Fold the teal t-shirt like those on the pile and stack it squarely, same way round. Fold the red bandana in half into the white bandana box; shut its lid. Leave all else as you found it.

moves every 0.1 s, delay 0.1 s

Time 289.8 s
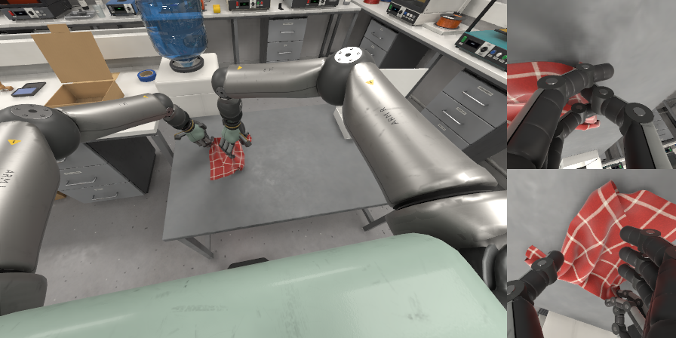C555 R479636369499599513425508434059t500461645i523537647m500537647r477537647e543540329 L444650393529589534479472593000t500497642i523512640m500485648r477507641e405552301 E490555

R486505482499514502500
R485505481499514502500e487506498 L500499499500500498500
R484506481498515502500e482500496 L502499499500500498500
R484506481498516502500 L501499499500500498500
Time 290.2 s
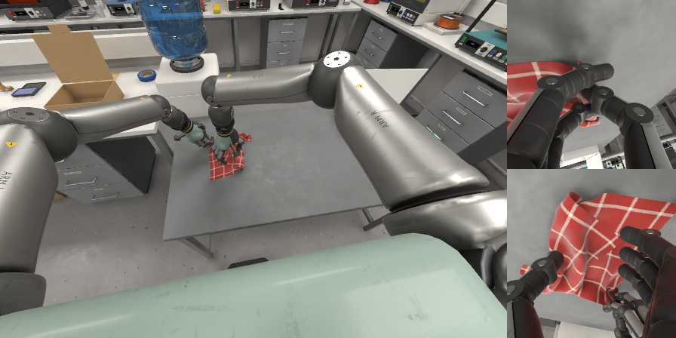C555 R473639361499599511413504452059t500461645i523537647m500537647r477537647e538542328 L444650393532588534478472593000t500497641i523512640m500485648r477507641e404553300 E490555

R484507480499516502500 L500499498500501497500
R483507479499516502500e484506496 L500498499
R483509479499516502500e482504495 L500499499500500498500
R483508481499515502500e483507495 L501498499500500498500
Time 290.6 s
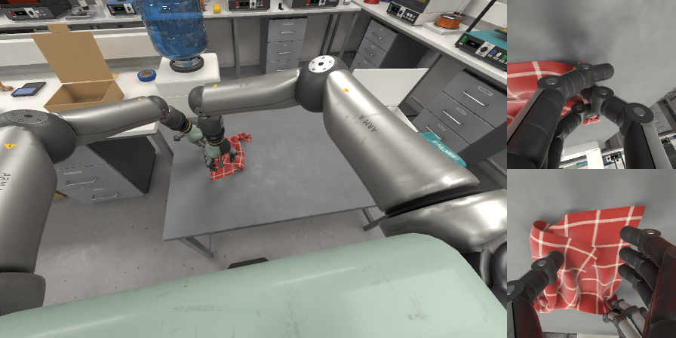C555 R465642352499600510403501475059t500461645i523537647m500537647r477537647e532544326 L444650393536587534478473594000t500497641i523512640m500485648r477507641e403554300 E490555

R490505487499509501500
hold
hold
hold
